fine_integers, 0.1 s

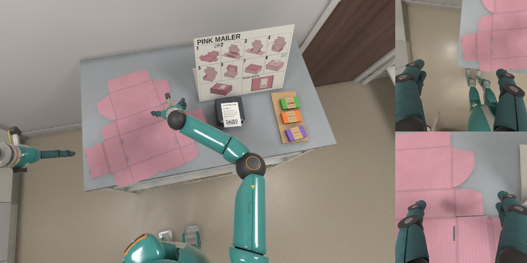R 687 -111 922, 60 13 -79, 20 -98 -1, 126, tips 0 -75 146, 12 74 147, -12 74 147. L 473 285 1149, 15 1 -99, 5 -100 -1, 126, tips 0 75 145, 12 -74 147, -12 -74 147. Base. Camera 253 -154 1852, 30 -7 -95, -18 -98 1
68698,-11072,92205,-28867,-2845,-9848,12610,0,-7493,14557,1151,7369,14672,-1152,7370,14671,47300,28452,114924,-31209,-802,-2349,12610,0,7514,14544,1152,-7407,14654,-1151,-7407,14654,0,0,0

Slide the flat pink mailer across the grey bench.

68899,-11107,89508,-28836,-2837,-9926,12610,0,-7487,14559,1151,7360,14675,-1152,7360,14675,50507,25955,110846,-31052,-1221,-4001,12610,0,7514,14544,1152,-7407,14654,-1152,-7407,14654,6,1,0
